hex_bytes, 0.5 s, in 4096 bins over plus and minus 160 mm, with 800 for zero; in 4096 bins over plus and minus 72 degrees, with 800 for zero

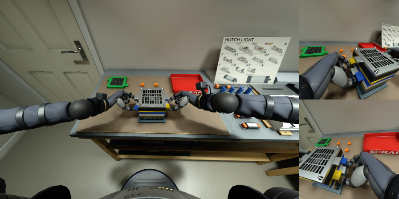R 107 391 317, -72 70 -2, 6 9 99, 27, tips 15 18 125, 15 76 126, 6 44 75, -10 40 66, -21 39 59. L -80 390 323, 74 67 6, -5 13 -99, 27, tips 15 -18 125, 15 -76 125, 6 -44 75, -10 -40 66, -21 -39 59. Base. Head 0 48. Camera 469, 0 74 67, 100 0 0

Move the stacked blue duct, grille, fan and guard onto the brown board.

8717EF8417FC803802BA08008008008008008008008008008008008008008008008627FE8287F5808801BAB800800800800800800800800800800800800800800800800800800800800
